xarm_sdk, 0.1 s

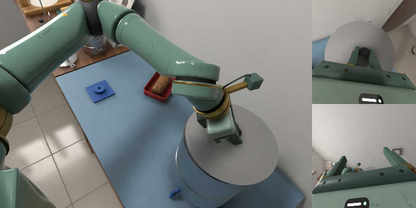R 464 -93 675, 73 68 -7, 66 -73 -20, 110. L 553 145 310, 58 -22 -79, -36 -93 1, 29. Base. Camera 269 -25 737, 24 56 -79, 95 -32 6
right.set_servo_cartesian([464.4, -93.1, 675.2, -110.2, -78.0, -27.2])
right.set_gripper_position(850)
left.set_servo_cartesian([552.9, 145.4, 309.5, 179.6, -38.2, -20.6])
left.set_gripper_position(223)
base.move(0.0, 0.0, 0.0)

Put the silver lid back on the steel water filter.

right.set_servo_cartesian([464.2, -92.9, 675.3, -110.2, -78.0, -27.2])
left.set_servo_cartesian([551.7, 149.0, 304.0, 179.6, -38.2, -20.5])
left.set_gripper_position(0)
base.move(0.0, 0.1, 0.0)
